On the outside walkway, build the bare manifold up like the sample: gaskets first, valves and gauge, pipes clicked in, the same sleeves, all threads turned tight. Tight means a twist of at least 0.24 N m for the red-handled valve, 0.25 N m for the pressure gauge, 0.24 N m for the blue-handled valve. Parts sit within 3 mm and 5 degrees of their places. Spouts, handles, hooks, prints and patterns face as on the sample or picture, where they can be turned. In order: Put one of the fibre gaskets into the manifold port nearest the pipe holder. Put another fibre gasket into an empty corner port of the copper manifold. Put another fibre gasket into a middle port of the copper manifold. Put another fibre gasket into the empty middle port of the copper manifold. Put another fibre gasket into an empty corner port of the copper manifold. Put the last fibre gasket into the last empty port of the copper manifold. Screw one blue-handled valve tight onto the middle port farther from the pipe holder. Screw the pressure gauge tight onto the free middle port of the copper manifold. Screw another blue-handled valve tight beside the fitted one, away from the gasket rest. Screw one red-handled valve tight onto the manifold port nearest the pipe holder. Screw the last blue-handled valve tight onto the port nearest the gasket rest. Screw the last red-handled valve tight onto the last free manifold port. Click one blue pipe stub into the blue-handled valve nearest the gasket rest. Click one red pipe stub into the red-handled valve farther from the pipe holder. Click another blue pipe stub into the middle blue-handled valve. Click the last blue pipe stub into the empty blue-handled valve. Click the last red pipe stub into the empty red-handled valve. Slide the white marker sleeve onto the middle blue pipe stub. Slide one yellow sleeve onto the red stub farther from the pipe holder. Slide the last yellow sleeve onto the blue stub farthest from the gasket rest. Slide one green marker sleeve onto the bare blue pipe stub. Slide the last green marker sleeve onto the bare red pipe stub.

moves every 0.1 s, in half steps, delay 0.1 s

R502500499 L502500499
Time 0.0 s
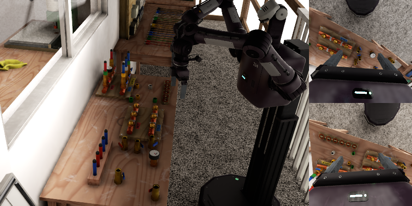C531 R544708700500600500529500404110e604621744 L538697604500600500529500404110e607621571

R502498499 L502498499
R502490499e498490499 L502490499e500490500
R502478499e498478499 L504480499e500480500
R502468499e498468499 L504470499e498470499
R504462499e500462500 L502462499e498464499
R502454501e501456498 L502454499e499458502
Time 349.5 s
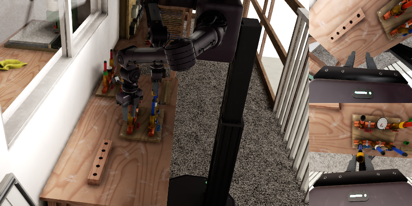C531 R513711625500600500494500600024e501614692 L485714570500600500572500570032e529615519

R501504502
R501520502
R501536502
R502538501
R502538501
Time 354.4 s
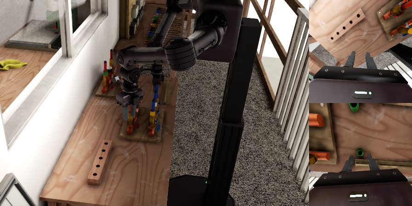C531 R517761711501600500494500600043e539637759 L485713570500600500572500570032e529615519

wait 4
R502500499
hold
R501500498
hold
hold
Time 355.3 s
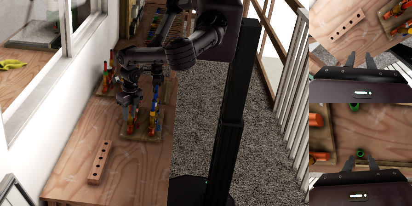C531 R517761710500600500494500600043e539638758 L485714570500600500572500570032e529615519

hold
R504518499
R504536499499500502500
R504540499
R502534501
R502528499
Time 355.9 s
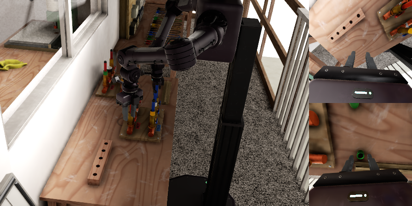C531 R517767710500600500494500600043e538641756 L485714570500600500572500570032e529615519

R502522501
R502512501
hold
hold
R502500501500500500477
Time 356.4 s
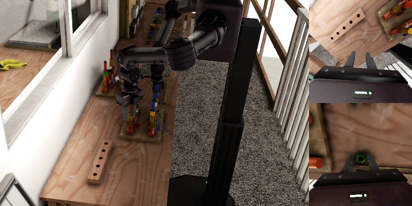C531 R517772710500600500494500600043e537644755 L485714570500600500572500570032e529615519

hold
hold
hold
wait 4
R500500500500500500495
hold
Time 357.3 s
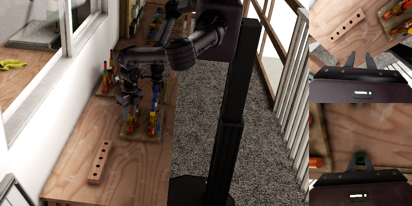C531 R517772710500600500494500600024e537644755 L485714570500600500572500570032e529615519

hold
R502502501
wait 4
R504502501
hold
hold
hold
R502470499
R503436497
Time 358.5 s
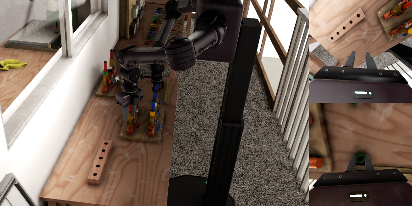C531 R517772710500600500494500600024e537644755 L485714570500600500572500570032e529615519

R501414490
R500408484
R501406473e503460513
R501408465e492462506
R501410459
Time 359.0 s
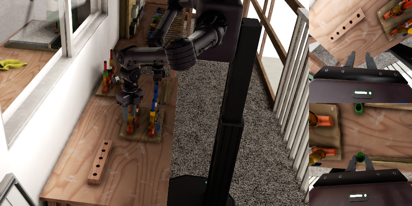C531 R517750706500600500494500600024e541633761 L485714570500600500572500570032e529615519

R500414452
R502420445
R503422441
R503426435
R500432430e430466446
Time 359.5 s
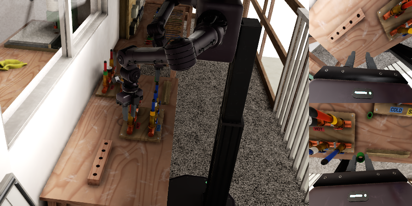C531 R517726693500600500494500600024e534627758 L485714570500600500572500570032e529615519

R500438423e417444430
R502448424e423440425
R505470435e440460430
R503490451e459474444
R503500474e478486465
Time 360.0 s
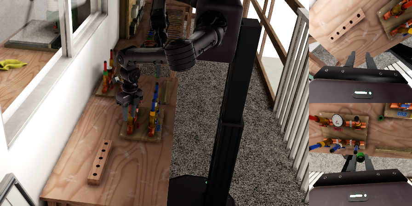C531 R517711673500600500494500600024e515615741 L485714570500600500572500570032e529615519

hold
hold
hold
hold
hold
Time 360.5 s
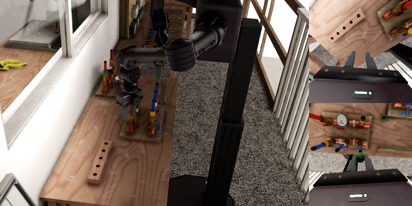C531 R517711670500600500494500600024e512613737 L485713570500600500572500570032e529615519

R502520501
R502538501
R502542501
R501538502
R502548501
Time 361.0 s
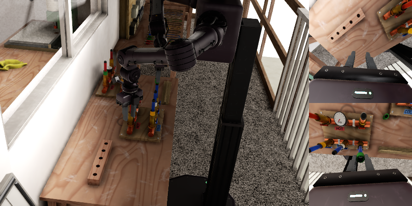C531 R517719670500600500494500600024e512617736 L485714570500600500572500570032e529615519

R502562501
R502570501
R502572501
R502562501e498530485
R502546501e497518487
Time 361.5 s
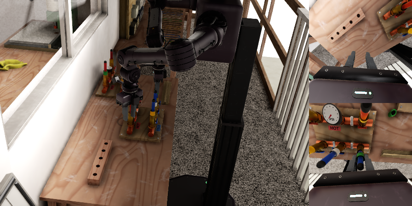C531 R517736670500600500494500600024e511628734 L485714570500600500572500570032e529615519

R502524501e500512492
Re502508499
hold
hold
R501502502500500500514
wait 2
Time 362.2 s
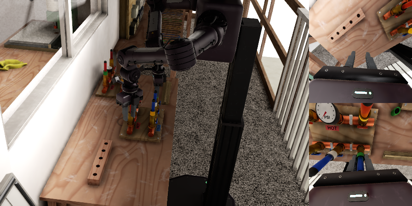C531 R517740670500600500494500600024e511630732 L485714570500600500572500570032e529615519

hold
hold
R502500501
hold
hold
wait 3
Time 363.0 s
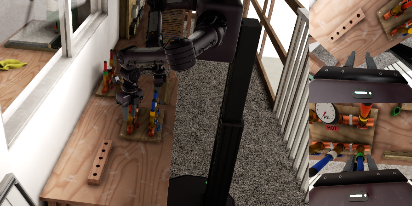C531 R517740670500600500494500600038e511631732 L485714570500600500572500570032e529615519

R502498501
hold
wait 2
R502464501
R502426501
R501404502500496500500
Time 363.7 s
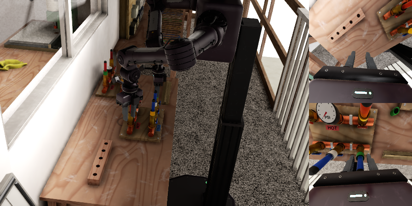C531 R517737670500600500494500600038e511629733 L485714570500600500572500570032e529615519

R498402508500486500505
R475426531500452500500
R450458555502416501500e527440538
R436494570500406500500e531456539
R433524573500408500500
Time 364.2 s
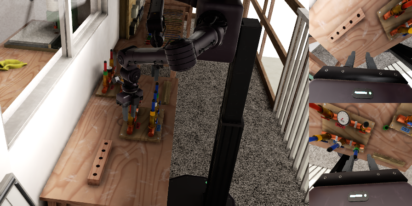C531 R511716676499600500460500592043e515613741 L485714570500600500572500570032e529615519

R435544572500414500500e522508527
R436556568500420500500e519534524
R442564563500426500500e516546519 Le500498500
R447572560499430502500e508550508 Le496496501
R453580554499434502500e501546498
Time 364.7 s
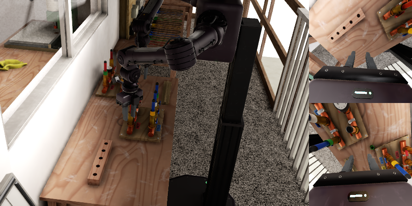C531 R493728694500600500407501537043e521616748 L485714570500600500572500570032e529614519

R459586545501440502500e495552488
R468594535501446502500e491560479
R477596525500454500500
R488584515500466500500
R494566507499476502500
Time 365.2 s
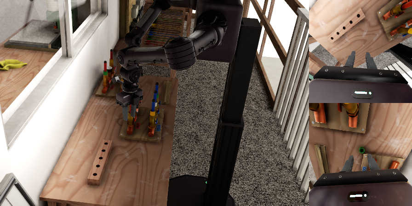C531 R482752706501600500401501484043e519631744 L485713570500600500572500570032e529614519

R499536502499488502500
R502512501
hold
hold
R502516501
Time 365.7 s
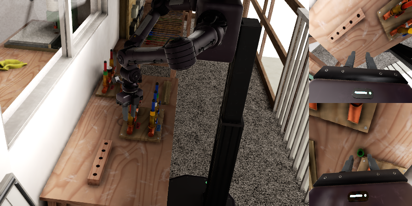C531 R481762707500600500404500473043e518636740 L485714570500600500572500570032e529614519

R502534501
R502538501
R502532501
R502528501
R502522501
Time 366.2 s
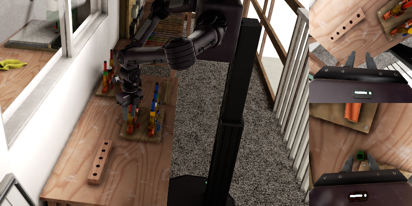C531 R481769707500600500404500474043e517641737 L485714570500600500572500570032e529614519

R502512501
hold
hold
R502500501500500500477
hold
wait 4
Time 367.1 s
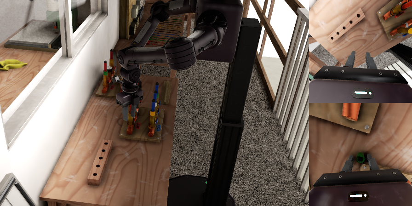C531 R481772707500600500404500474043e517643735 L485714570500600500572500570032e529614519

hold
hold
hold
hold
R502500501499500502496
hold
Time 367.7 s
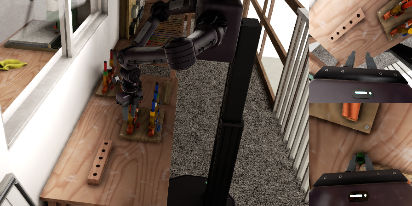C531 R481772707500600500404500474023e517643735 L485714570500600500572500570032e529614519

hold
hold
R501466498
R499430496
R494408490
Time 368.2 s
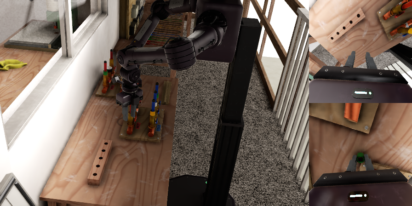C531 R481767707499600499404499474023e517641737 L485714570500600500572500570032e529614519

R494402482501500498500
R487402472
R483406462
R480412451
R478418442
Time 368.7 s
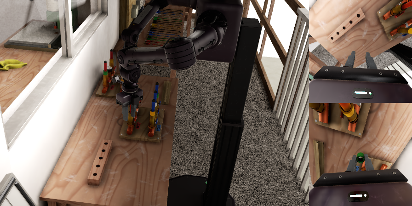C531 R477741699500600500404500474023e517626742 L485714570500600500572500570032e529614519

R478426434
R480434426
R482440419
R486446413
R494454407
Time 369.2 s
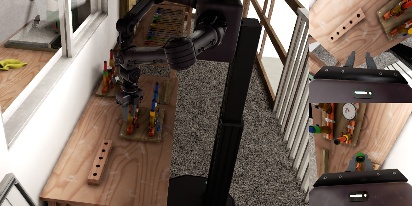C531 R471722679500600500404500474023e510618734 L485714570500600500572500570032e529614519

R501460405
R509466403
R518474403
R526480403
R534486404e485482424
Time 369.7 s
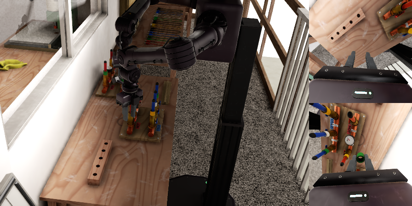C531 R473712653500600500404500474023e503615716 L485714570500600500572500570032e529614519

R542490406e490478423
R544494412e494494430
R544502429e496504445
R534506449e499508456 Le500504500
R521506475
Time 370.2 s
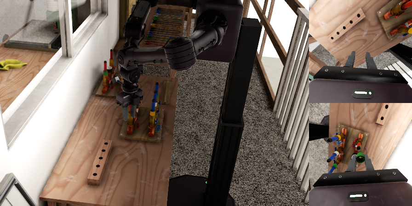C531 R484710630500600500404500474023e501613697 L485713569500600500572500570032e529614519

R508502494
hold
hold
hold
hold
R501518502
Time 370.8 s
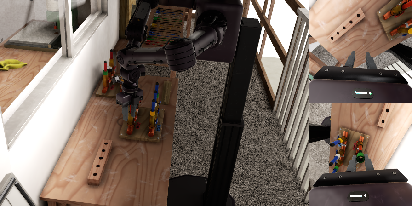C531 R485711627500600500404500474023e501614694 L485714570500600500572500570032e529615519

R503538503
R503542503
R502538501
R502548501
R503560503
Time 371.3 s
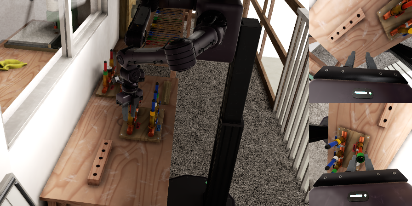C531 R485719627500600500404500474023e501618692 L485714570500600500572500570032e529615519

R501570502
R502572501
R502562501
R501546502
R502524501
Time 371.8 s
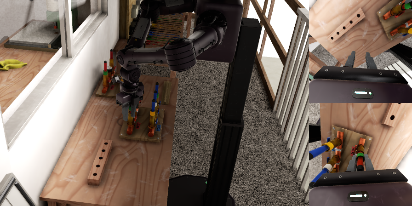C531 R485737628500600500404500474023e503629688 L485714570500600500572500570032e529615519

hold
R501500502
hold
R501500502500500500515
hold
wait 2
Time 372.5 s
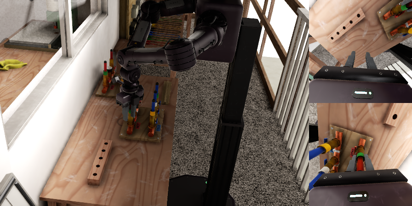C531 R485740628500600500404500473023e503631687 L485714570500600500572500570032e529615519

hold
hold
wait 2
R504462501
R504422501
R503402505500504500500
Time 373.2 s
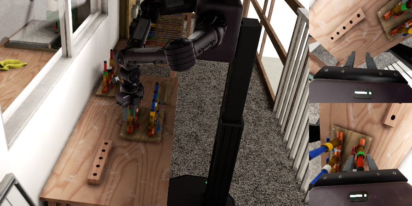C531 R485734627500600500404500474038e503629688 L485714570500600500572500570032e529615519

R505400514500510500540
R508418548500522500540
R515444583500536500540
R520466605500540500540
R520476611500538500540
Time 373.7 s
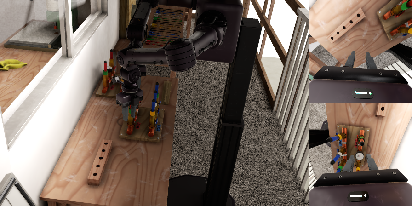C531 R487713640499600500400499494041e501616703 L485714570500600500572500570032e529615519

R520482609501534498532
R521486607501534498500
R520490609502534501500
R520494611502532501500
R520496609500530500500
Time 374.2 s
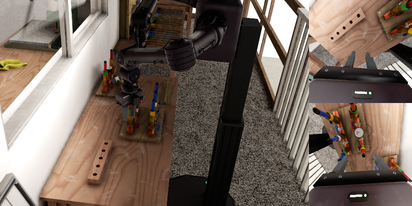C531 R492709670499600500404499526080e510613732 L485714570500600500572500570032e529615519

R522496610501532498500
R522498611501532498500
R520500609500532500500e582492574
R520502609500534500500
R520506609500534500500
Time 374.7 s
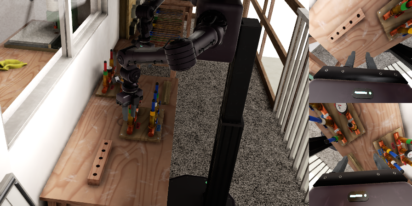C531 R497708700500600500416500554080e530612756 L485714570500600500572500570032e529615519

R519510607502536501500
R518514604502538501500
R517520585500536500500
R513524559500532500500
R506516531502518501500
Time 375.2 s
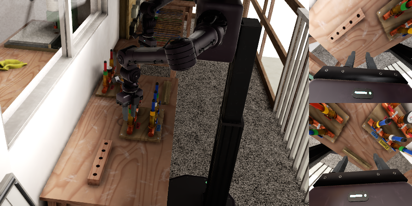C531 R501712726500600500439500579080e553615769 L485713570500600500572500570032e529615519

R504506509502506501500
hold
hold
hold
hold
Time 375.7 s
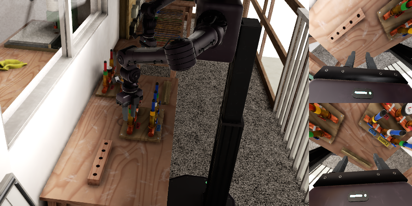C531 R502713728500600500444499583080e556616769 L485714570500600500572500570032e529615519

hold
hold
hold
hold
hold
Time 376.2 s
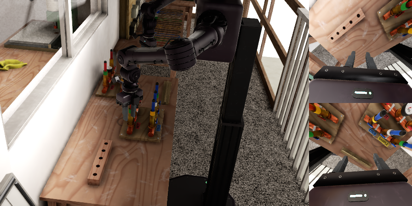C531 R502713728500600501444499583080e555616769 L485714570500600500572500570032e529615519

done
